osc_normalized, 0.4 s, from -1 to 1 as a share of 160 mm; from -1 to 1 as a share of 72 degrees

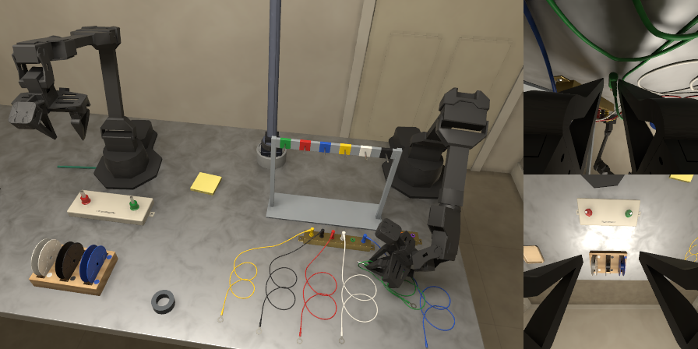R 300 -469 323, 0 2 -100, 3 100 2, 66. L 412 266 15, -32 -58 -75, 89 -46 -2, 17. Camera 993 6 889, -72 -3 -70, -4 100 0

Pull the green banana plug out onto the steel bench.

[0.000, 0.000, 0.000, 0.000, 0.000, 0.000, -1.00, -0.003, 0.013, 0.010, -0.001, 0.008, -0.002, 0.45]
